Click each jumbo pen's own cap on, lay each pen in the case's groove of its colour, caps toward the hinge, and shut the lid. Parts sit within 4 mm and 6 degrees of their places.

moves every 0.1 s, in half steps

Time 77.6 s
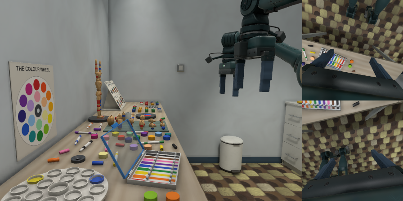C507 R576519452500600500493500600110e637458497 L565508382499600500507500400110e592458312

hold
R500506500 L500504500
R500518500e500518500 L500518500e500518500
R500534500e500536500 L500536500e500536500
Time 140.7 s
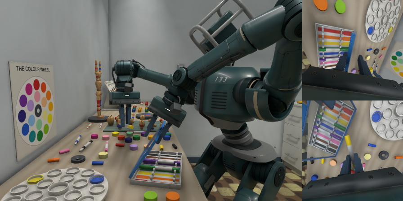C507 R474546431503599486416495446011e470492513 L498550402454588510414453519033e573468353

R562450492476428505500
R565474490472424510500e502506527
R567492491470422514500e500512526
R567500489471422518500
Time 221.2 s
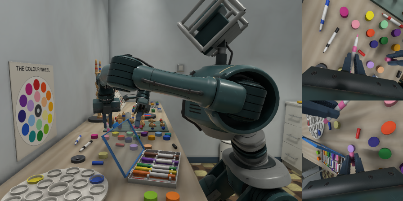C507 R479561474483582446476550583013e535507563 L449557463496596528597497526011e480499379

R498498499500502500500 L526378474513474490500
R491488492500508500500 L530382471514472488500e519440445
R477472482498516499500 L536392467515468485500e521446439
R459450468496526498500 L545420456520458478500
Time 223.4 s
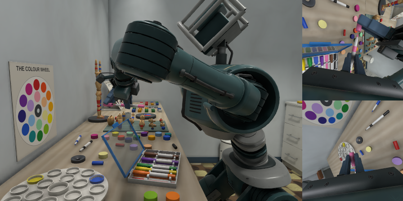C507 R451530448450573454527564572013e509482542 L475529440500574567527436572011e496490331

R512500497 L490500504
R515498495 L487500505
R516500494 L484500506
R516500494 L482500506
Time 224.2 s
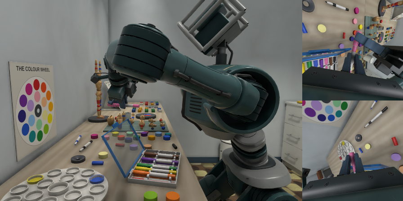C507 R455530447448573455528564572013e510481542 L471529442502575566527436572011e494490334

R523502488 L477500508e494500508
R528502486 L473500508503496503500
L475498509
hold
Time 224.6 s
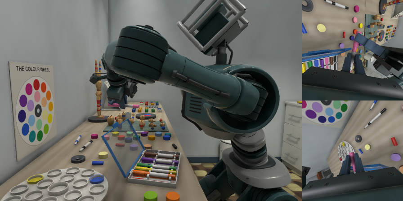C507 R456530447447572456528564571013e510480541 L470529442504575566528436571011e493491335

R527500483
hold
hold
R519502486 L481498505
R511502489 L486498503
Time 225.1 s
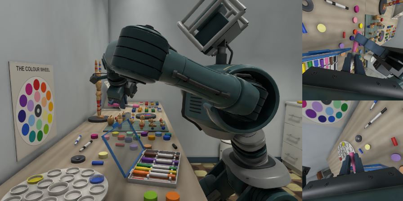C507 R456530447447572456528564572013e510481541 L470529442503575566528436572011e493491335

R508502492 L493498501
R504500495 L498496499503496503515
R502500496
L497498501501498503500
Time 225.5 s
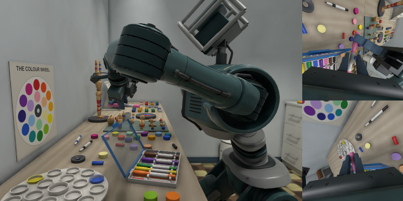C507 R456530446450573454527564572013e509481542 L470529442501574567528435571026e494490334

hold
R499500502
hold
hold
hold
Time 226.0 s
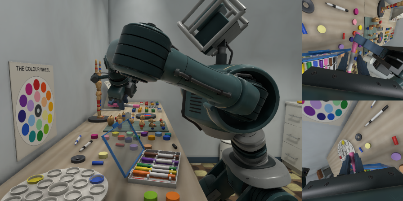C507 R456530446450573454527564572013e510481542 L470529442500574567528436571026e494490334

R501502503 L500490489
R503506503502500501500 L498480480498500499503
R514510502509500499500e501486492 L490470467491498496500
R530510495517498496500e497472477 L477468458481494490504
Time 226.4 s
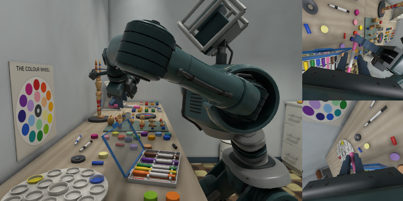C507 R457531447450574456527562573013e510481541 L469525438501576565526437573029e495489332

R556506480532494492500e488448451 L456476451462488482500
R579506466544490488500e480428420 L438490452446484475500
R592514461551488487500 L434512457441482475500
R590524462549488486500 L442538462444482478500
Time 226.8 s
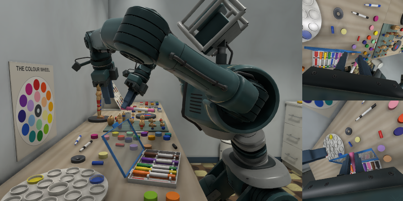C507 R472533440458587476526537589013e506467526 L458523428509593537509462592033e492481344

R574550468540490487500 L454572470456486486500
R556578476531494489500e467484399 L467598480469490491500
R541600480521496491500e462504406 L476616485476492494500
R535608484517494492500e456520408 L479618489480492496500
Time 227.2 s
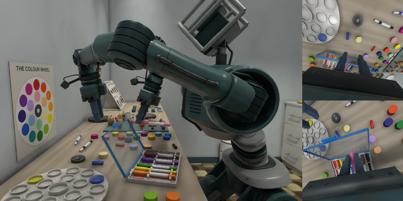C507 R485548434465594497523512597013e499463503 L450542423515598513499487599033e487485356

R531606487514494493500 L482614490484494497500
R529600488513496495500 L484606491486496498500
R521576491510498496500 L489580491487496499500
R514550493506498496500 L492552494492496499500
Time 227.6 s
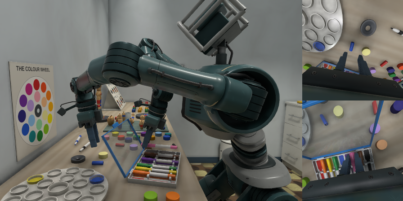C507 R491569432469595506520501598013e491470486 L447563421517598503495498600033e482494361

R506522496 L496524498
R503508499
hold
hold
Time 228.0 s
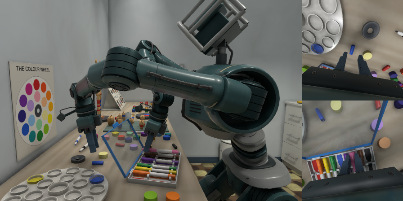C507 R492572432470595506520500598013e490472483 L446566421517598502494500600033e482496362

hold
R500504500 L503512499
R500510500501500503500 L505526498
R501516498 L510542498498502499500
R503520499501498503500 L512548498
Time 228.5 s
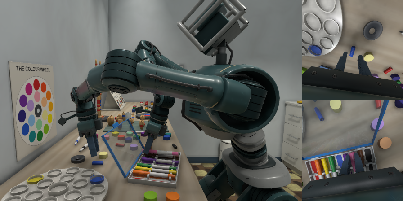C507 R492574431469595506520500598013e489473482 L447571420518598501494500600033e481498362

R503522499 L511544500
R500520500e497508486 L506536500
R500516500e498506490 L504524500
R500510500e498504495 L504516500
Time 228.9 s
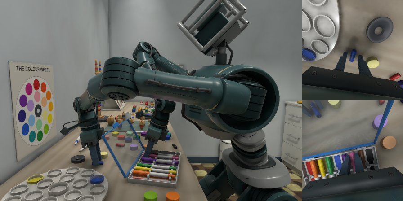C507 R492578431468595506519500598013e489475479 L449579420518598501494500600033e480502362

Re499502497
R500502500 L500502500
hold
R500500500500500500510 L500500500500500500467
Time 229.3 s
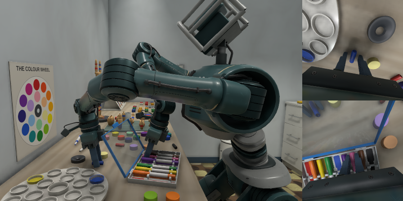C507 R492579431468595506519500598013e488475478 L449580420518598501494500600033e480502362

R500500500500500500504
hold
hold
hold
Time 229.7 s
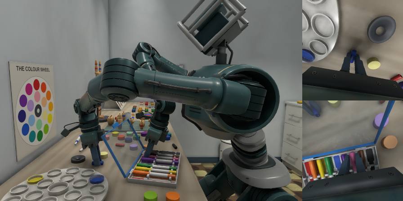C507 R492579431468595506519500598017e488475478 L449580420518598501494500600014e480502362

hold
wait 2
R502494501 L497486501
R504484502 L496468500502502501500
R504468506498502499500 L492444494504508502500e508466492
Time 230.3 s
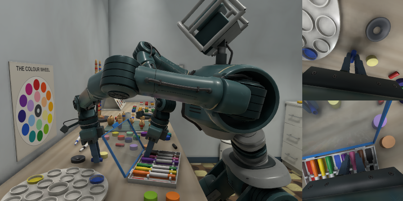C507 R493577432469595506519500598017e489474479 L449576420517598501496499600014e481501362

R500454515498504499504 L493424486506518502500
R495444542496510498500 L495406472512538503500
R490442570495516496504 L499400456519560506500
R486448596493520495500e541472635 L504398445525574508500
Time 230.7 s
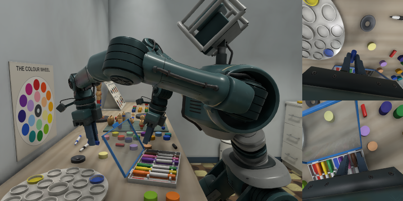C507 R491565443471596506528503596025e493468494 L448556413514599506529490595014e485492353

R483454612493524495505e557484652 L505398441526582511500
R482454619492526494500e573502661 L509404443526586515500
R479456617492528494503e584518657 L512414446525588517500
R469462610492530494500e582544641 L518438458525588519500
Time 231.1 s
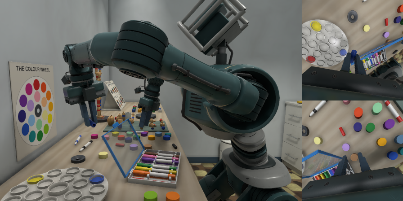C507 R487555467476597504546508589033e508468528 L450536401510598517580482557014e493489337

R453470602492532492500e566572621 L522464468522588520500
R427480591493536491500e539582588 L525486478522588525500
R408492578493540491500e513562547 L529496484521586526500
R393498572493542491500e493548521 L530502485521584528500
